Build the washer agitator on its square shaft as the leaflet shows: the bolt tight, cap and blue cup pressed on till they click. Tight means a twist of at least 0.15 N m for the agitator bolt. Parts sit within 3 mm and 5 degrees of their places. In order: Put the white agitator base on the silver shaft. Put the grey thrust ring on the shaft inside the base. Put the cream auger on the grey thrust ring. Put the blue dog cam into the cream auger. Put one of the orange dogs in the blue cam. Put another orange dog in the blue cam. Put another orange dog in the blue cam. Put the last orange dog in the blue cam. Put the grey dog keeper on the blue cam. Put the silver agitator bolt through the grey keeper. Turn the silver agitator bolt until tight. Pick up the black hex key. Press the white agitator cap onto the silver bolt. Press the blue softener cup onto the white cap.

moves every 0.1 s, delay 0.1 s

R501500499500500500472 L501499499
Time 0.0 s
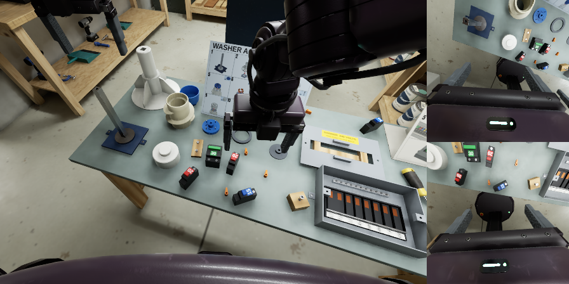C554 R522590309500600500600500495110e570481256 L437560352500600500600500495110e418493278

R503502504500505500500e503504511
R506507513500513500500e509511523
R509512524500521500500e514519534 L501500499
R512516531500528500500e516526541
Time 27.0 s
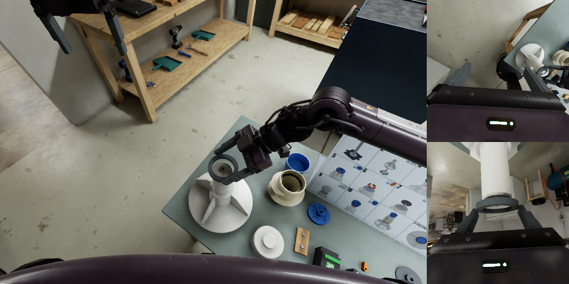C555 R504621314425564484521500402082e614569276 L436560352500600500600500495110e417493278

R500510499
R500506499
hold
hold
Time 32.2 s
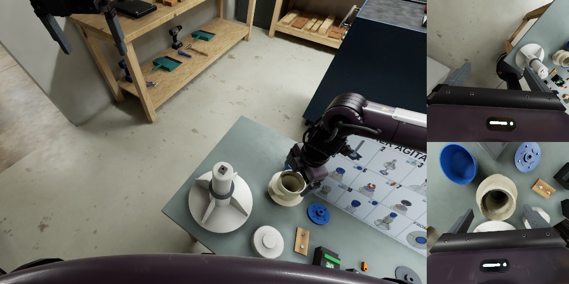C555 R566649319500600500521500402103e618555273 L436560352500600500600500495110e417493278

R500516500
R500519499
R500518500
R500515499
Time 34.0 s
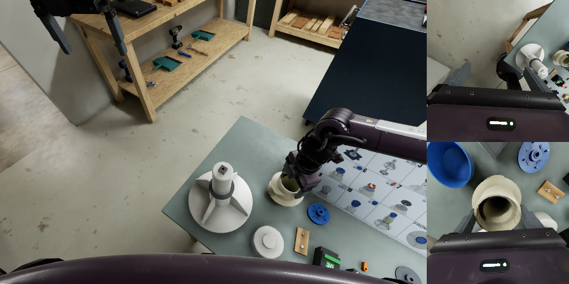C555 R567660319500600500521500402087e617559275 L436560352500600500600500495110e417493278

R487451498502500503500
R477443497503500506500e503474496 Le504501503
R472440498504500507500e499465499
R470441497503500507500e496459500
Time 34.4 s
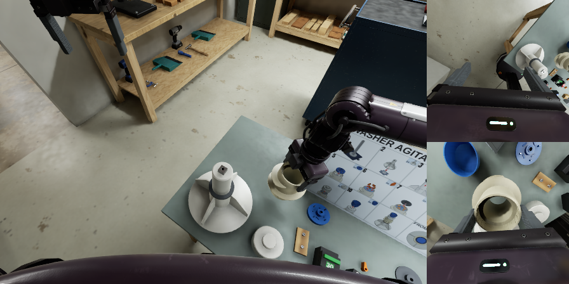C555 R561641319495600502521503402087e619551272 L436559352500600500600500495110e417493278

R469442497503500506500e493460501
R469442497503500505500e493464500
R469443497503499505500e490465500
R467444497502499504500e486462501
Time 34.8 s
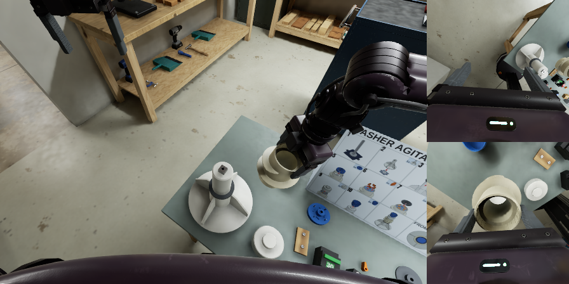C555 R548615318486599507520510403087e618534271 L436559352500600500600500495110e417493278

R462449497501500503500e477464509
R457458498e471468516
R450475497499500497500e456465525
R448492495497500493500e443469532
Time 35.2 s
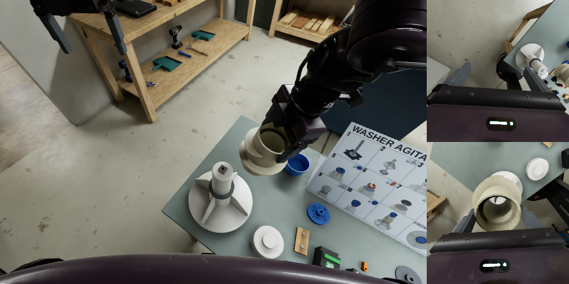C554 R534595317482598508520512403087e609519275 L436559352500600500600500495110e417493278

R454499494496500491500e441479530
R461498494496500492500e445481520
R472498493497500493500e454481509
R482498494498500495500e466488504
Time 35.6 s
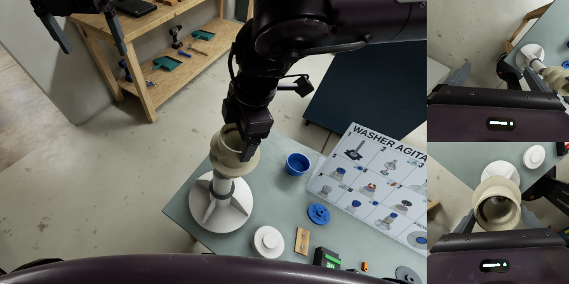C555 R514592315493600503521504402087e584507286 L437560352500600500600500495110e418493278

R492498496
R499498499500500500500
hold
R502499499
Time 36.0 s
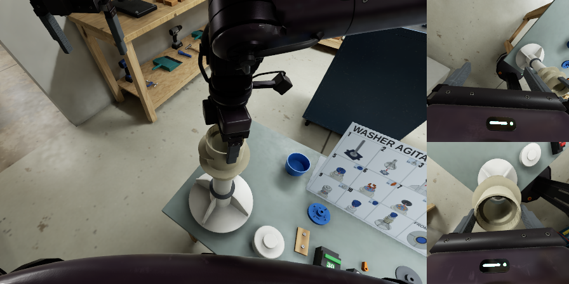C554 R506591314500600500521500402087e575504287 L437559352500600500600500495110e418493278

hold
hold
hold
hold
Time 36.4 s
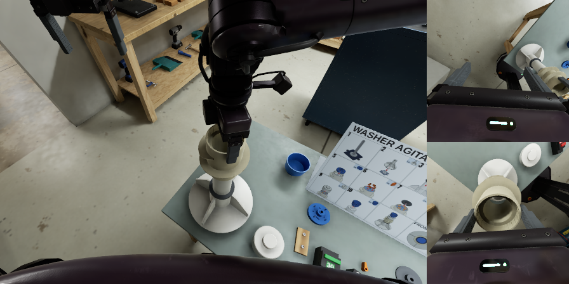C555 R506592314500600500521500402087e575504287 L437560352500600500600500495110e417493278

R502498499
R503498499
hold
hold
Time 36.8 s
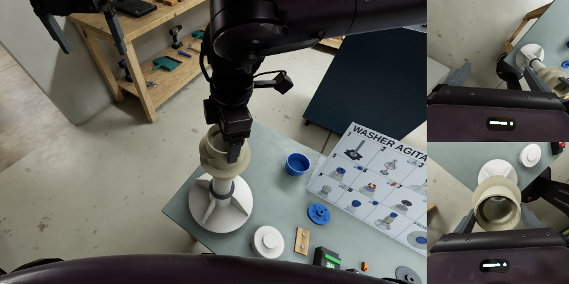C555 R507591314500600500521500402087e576504287 L437559352500600500600500495110e417493278

hold
R500505498500500499500
R500510498
R500510499
R501508499
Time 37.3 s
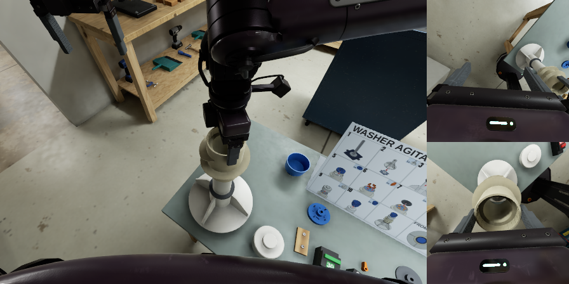C555 R507594314501600500521500402087e575505288 L437559352500600500600500495110e417493278

R502508499
R501508498
R501508498
R501507499
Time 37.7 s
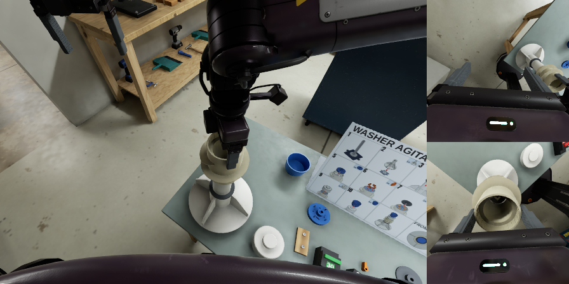C555 R507598314501600500521499402087e574507290 L437560352500600500600500495110e417493278

R501503499
hold
hold
R501511498
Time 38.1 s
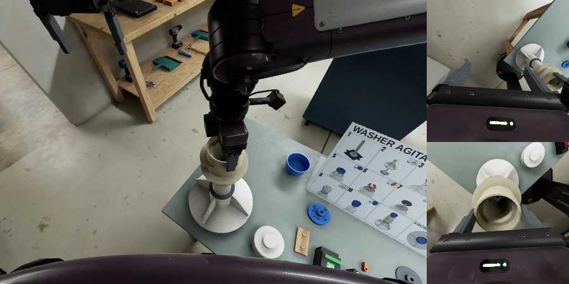C555 R507601314500600500521500402087e574508291 L437560352500600500600500495110e417493278

R501525498
R501532499
R501533499
R501532499
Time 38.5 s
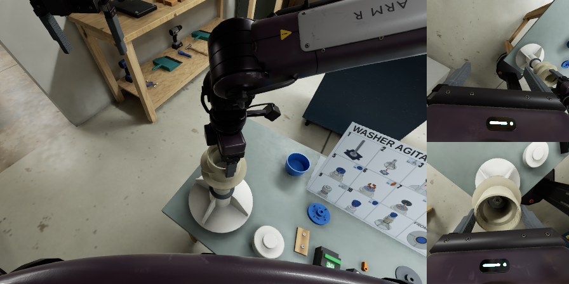C555 R507608314500600500521500402087e573512294 L437559352500600500600500495110e417493278

R501528498
R501522498e493510507
R501515498
R501507498
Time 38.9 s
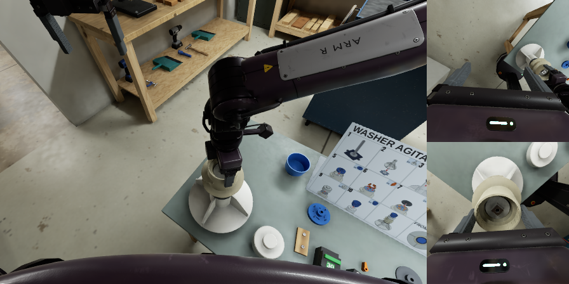C555 R507624314500600500521500402087e571519298 L436560352500600500600500495110e417493278

hold
hold
R502500499500500500515
hold
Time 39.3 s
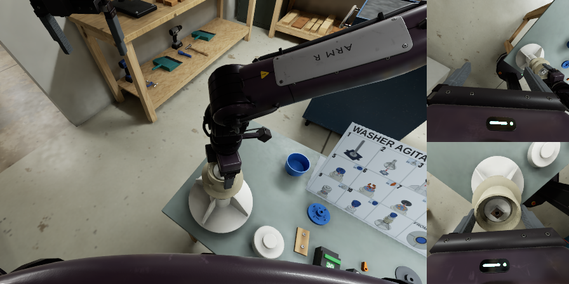C555 R507626314500600500521500402087e570520299 L437560352500600500600500495110e417493278

hold
hold
hold
hold
R500490499
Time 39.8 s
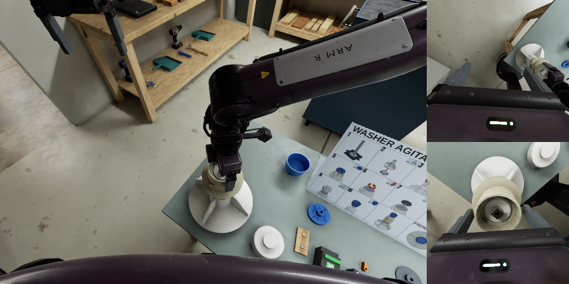C555 R507626314500600500521500402102e570520299 L437560352500600500600500495110e417493278

R500473499
R512469497500502500500
R533480493500505500500
R550496491500508500500
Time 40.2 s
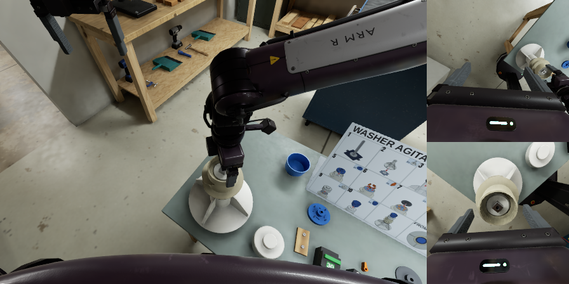C555 R509617314501600500520500402102e574516296 L437560352500600500600500495110e418493278

R558510491500510500500
R559517491500510500500e546510479
R558518490500510500500e543512475
R558518490500511499500e545518472
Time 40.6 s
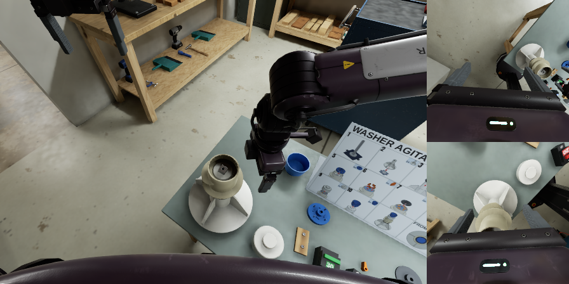C555 R532620310500600500506500400102e595517287 L437560352500600500600500495110e417493278

R558518490500511499500e547527468
R559518489500510500500e544530462
R559519489500510500500e540534457
R557521490500511499500e534537456
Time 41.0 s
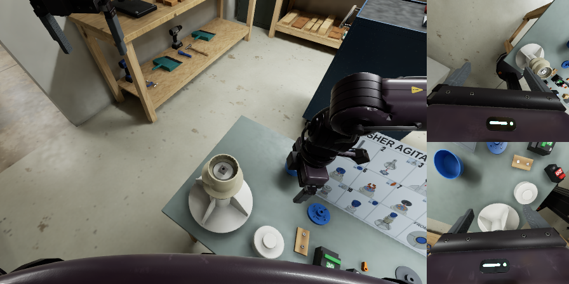C555 R558628306500600500490500401102e616528271 L436560352500600500600500495110e417493278

R556525491500511499500e527538455
R552531492500510499500e519535460
R545539493500509499500e512530471
R536545494500507499500e506521484
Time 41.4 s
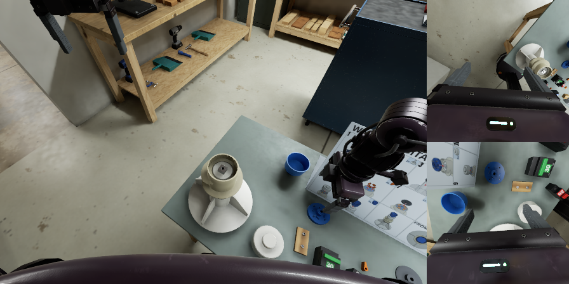C554 R580638303499600500476500403102e628545251 L436559352500600500600500495110e417493278

R526549496e501516497 Le502501502
R515547499
R506541499
R501532500
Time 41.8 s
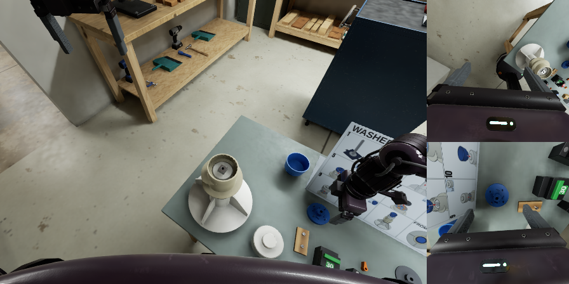C554 R595661300500600499468499405102e629553248 L436559352500600500600500495110e417493278

R500523500
R499514499
R499505499
R499500499501500500500
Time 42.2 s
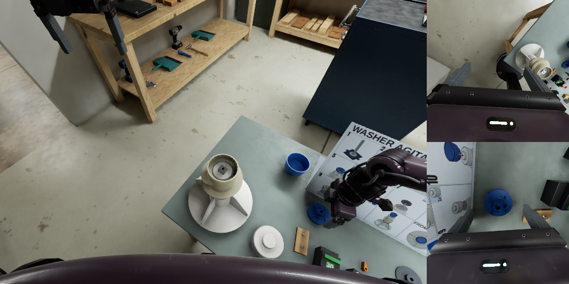C555 R596673300500600499468499405102e628556253 L436559352500600500600500495110e417493278

R499499500
hold
R498504500500500500460
R497514501500500500460
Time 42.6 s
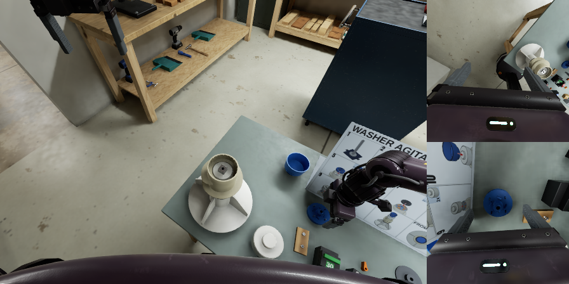C554 R596673300500600500468500405102e628556253 L436559352500600500600500495110e417493278

R497519500500500500460
R498517499
R499511499500500500460
R499504499500500500468
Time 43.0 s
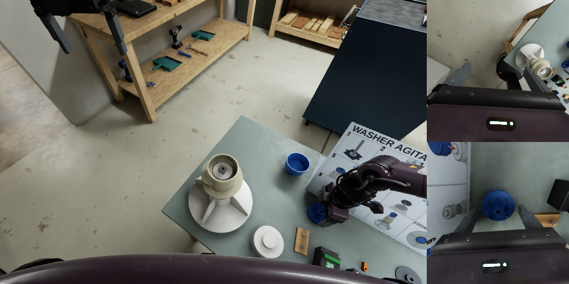C555 R595680301500600500468500405078e626558257 L436559352500600500600500495110e417493278

hold
hold
hold
hold
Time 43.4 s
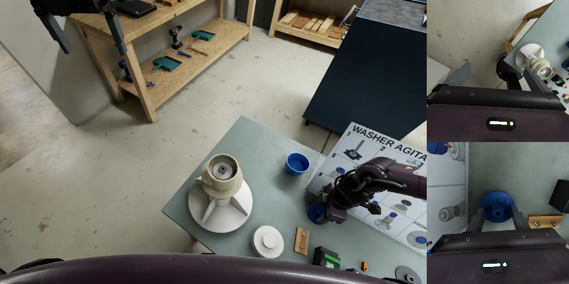C554 R595682301500600500468500405047e626559258 L436559352500600500600500495110e417493278

hold
hold
hold
R498499499
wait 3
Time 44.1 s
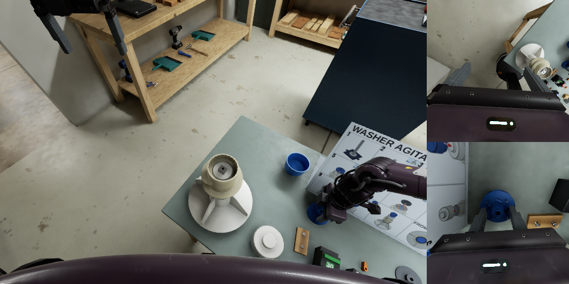C554 R595682301500600500468500405046e626559258 L436559352500600500600500495110e417493278

R499499500501500500460
R499499500501500500460
R500499499500500500460
R500499499500500500460
R499499499500500500470
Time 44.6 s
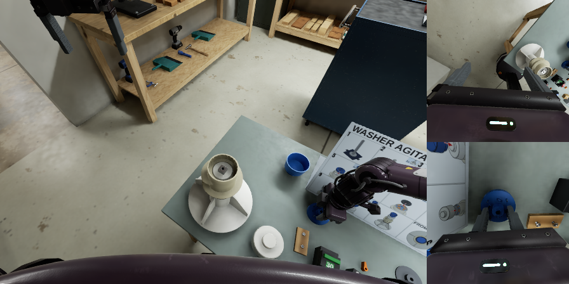C554 R595682301500600500468500405030e626559258 L436559352500600500600500495110e417493278

R499499499
R499490499
R498474499
R490461501500499500500
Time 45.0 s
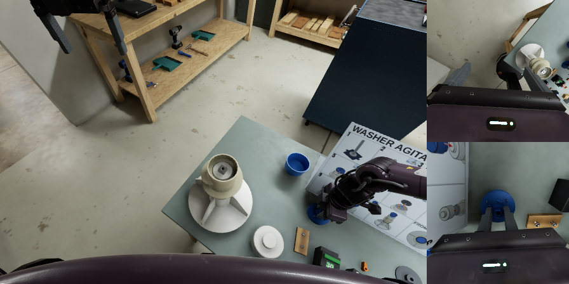C555 R594680301500600500468500405023e626558257 L436559352500600500600500495110e417493278

R476455503500497500500
R464454505500496500500
R458456506499496499500
R455457507499496499500
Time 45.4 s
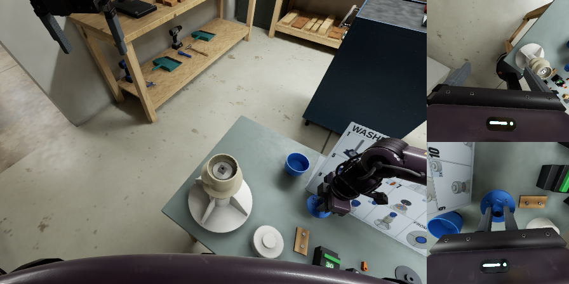C554 R585662303500600501472501404023e627554254 L436559352500600500600500495110e417493278

R454458507499495500500
R455458507500495500500
R455458506500495500500e479474537
R455458506500495500500e471458539
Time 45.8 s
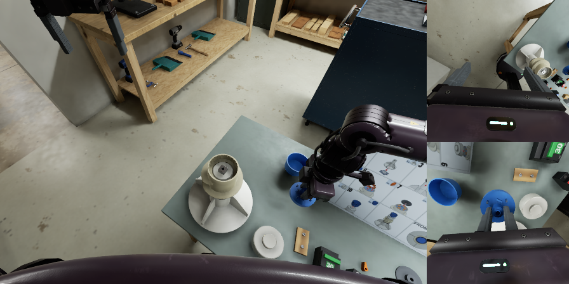C555 R566643306500600500479500402023e623549266 L436560352500600500600500495110e417493278

R456458507500496500500e467452534
R456458506500496500500e464453527
R455458506500495500500e464461522
R457459506499495500500e462463517
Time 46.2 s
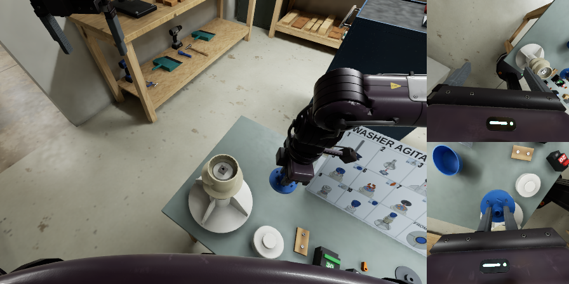C555 R546624309501600500485501401023e609530281 L436560352500600500600500495110e417493278

R459462506499496501500e464467512
R462470505500496501500
R466482504500497500500
R475495504500498500500e473489509
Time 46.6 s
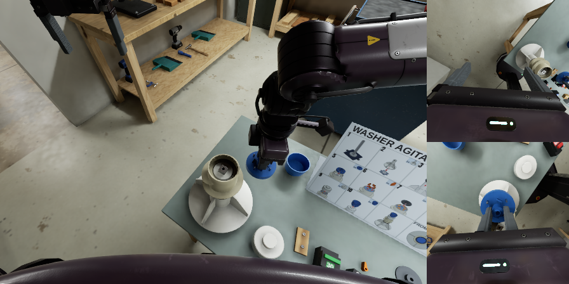C554 R528608312501600500492500400023e594516287 L437560352500600500600500495110e417493278

R487508502500498501500e483492504
R496511500
R500506499
R502501499501500500500
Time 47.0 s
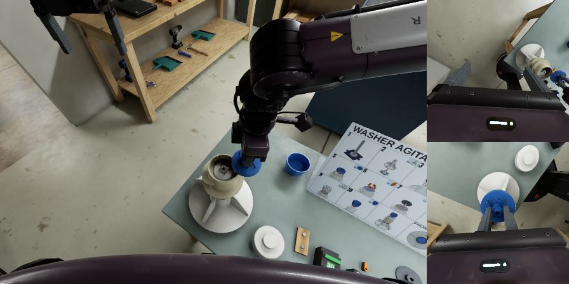C555 R521610313501600499495499400023e586513290 L437560352500600500600500495110e418493278

hold
hold
hold
hold
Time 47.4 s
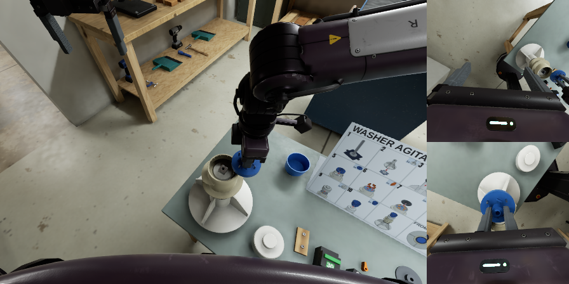C555 R521610313501600500495500400023e586513290 L437559352500600500600500495110e417493278

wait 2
R502500498
hold
R501499499
R500499499
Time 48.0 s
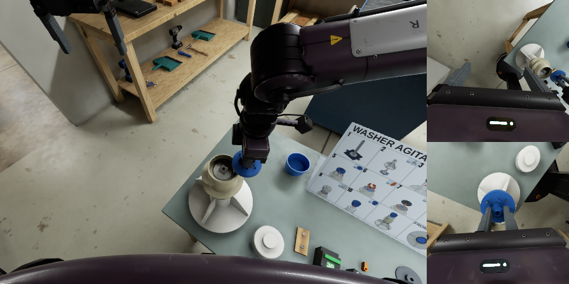C555 R521610313501600500495500400023e586513290 L437560352500600500600500495110e417493278

R497500499
R485502500
R473505501500499500500
R469507500
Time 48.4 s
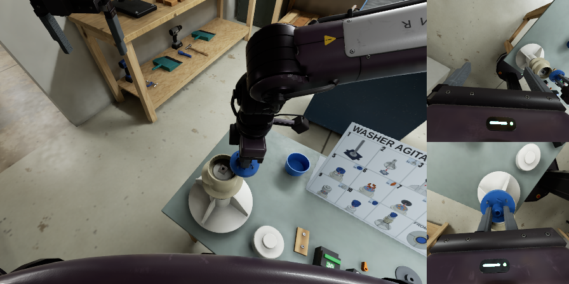C554 R518611314501600500495500400023e583513291 L436559352500600500600500495110e417493278

R472507500
R482507500
R493508499
R500509498
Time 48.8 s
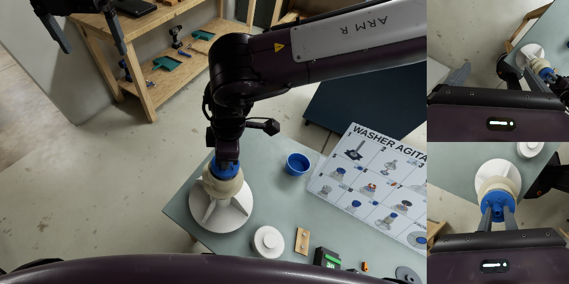C555 R507614314501600500496500400023e573516296 L437560352500600500600500495110e418493278

R501509499
R501509499
R500508499
R500504499
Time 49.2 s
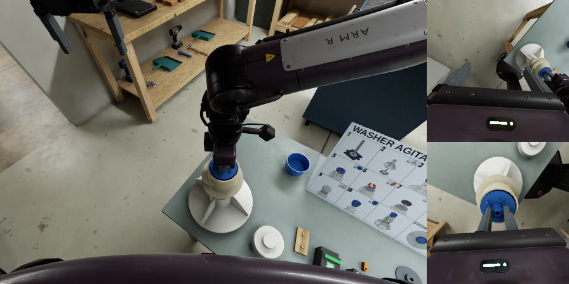C555 R506619314501600500496500400023e571518298 L437559352500600500600500495110e417493278

hold
hold
R501500499500500501519
hold
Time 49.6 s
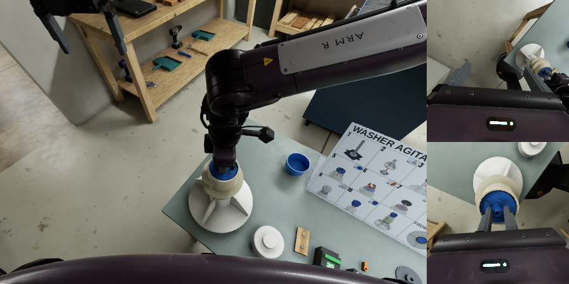C555 R506620314501600500496500400023e571519298 L437560352500600500600500495110e417493278

hold
hold
hold
hold
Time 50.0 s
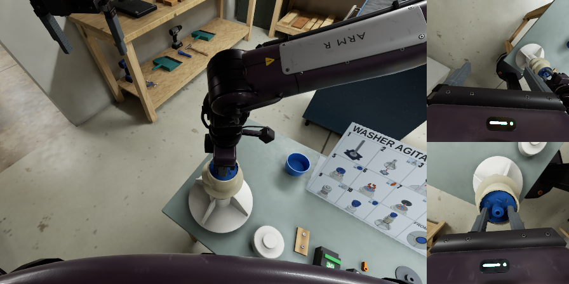C555 R506620314500600500496500400042e572519298 L437560352500600500600500495110e417493278

R501489499
R502472500
R505467501501504500500
R510478503501511500500
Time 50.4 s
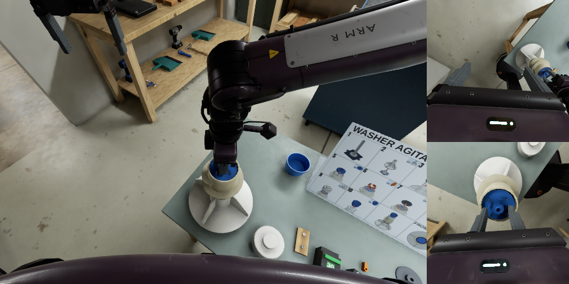C555 R506614314500600500496500400042e573516296 L437560352500600500600500495110e418493278

R513490507500520501500e511498495
R516496510500529501500
R518499512500534501500
R519501512501536502500
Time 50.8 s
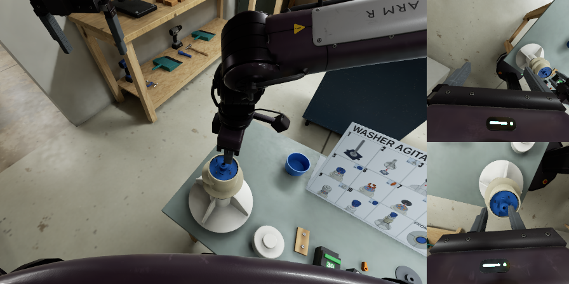C554 R512608318499600501466500406042e579514294 L437559352500600500600500495110e418493278

R520501511501538502500
R520501510500538502500e515507497
R520501511500538501500e510498494
R519501512500538501500e510499494
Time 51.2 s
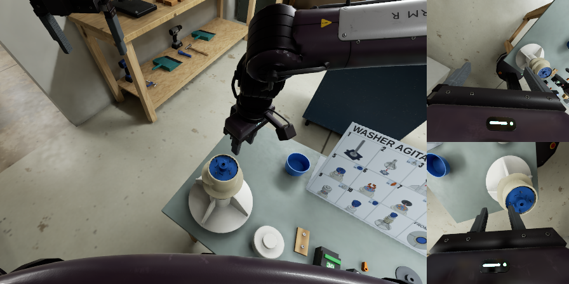C555 R520609323497600502420499440042e587518292 L436559352500600500600500495110e417493278

R519501512500538502500e513506496
R520501512499538502500e514510498
R520501512499538503500e514510497
R519501512499538503500
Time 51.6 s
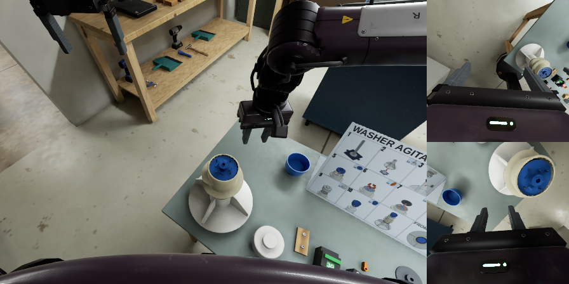C555 R527609328496600503401497487042e593520290 L437559352500600500600500495110e417493278

R519501511499538502500
R519501511499538502500e506501496
R519501512499538503500e506499495
R519500512499538503500e508505496
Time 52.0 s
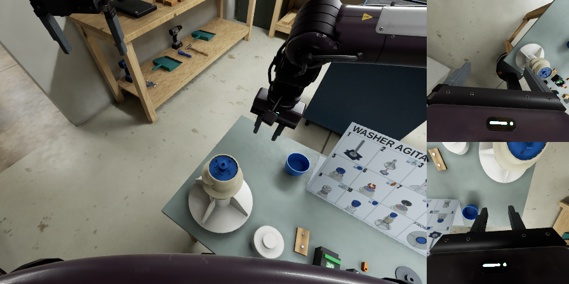C555 R536610334494600504411493545042e598523288 L436560352500600500600500495110e417493278

R519501511498538503500e508509498
R519501512498538503500e507510499
R519501512498538503500e506509499
R519501511498538503500e506509499
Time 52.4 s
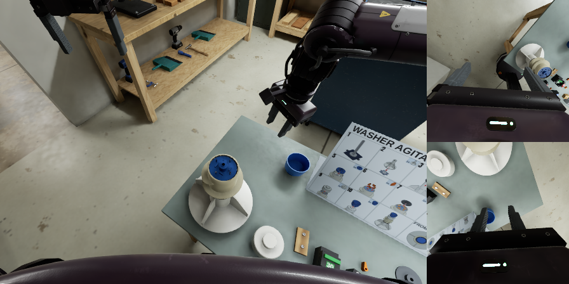C555 R545611341492600506458492590042e602526286 L436560352500600500600500495110e417493278

R519501512498538503500e505508499
R519501512497538504500e503504499
R519501511497538504500e501500499
R519500512497538504500e502502499
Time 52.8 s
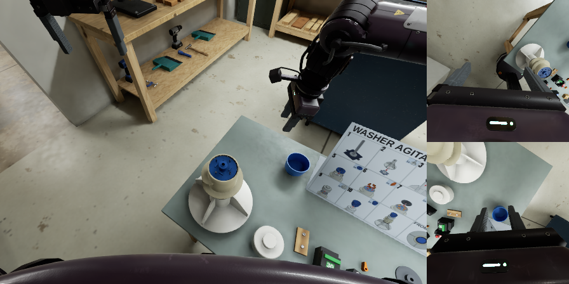C555 R553612346491599507509494599042e605528284 L436560352500600500600500495110e417493278

R519501512497537504500
R518501511497537504500
R518501511497538504500
R519501512496538504500
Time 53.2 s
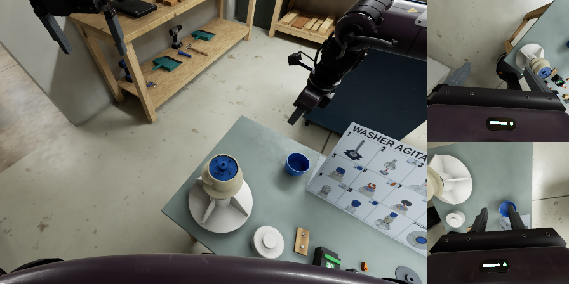C555 R562612352488599508568502573042e607531283 L436559352500600500600500495110e417493278

R519501512496538504500e498505504
R518501511496538504500e497500503
R518500511496537504500e496499503
R518500512496537505500e497504504
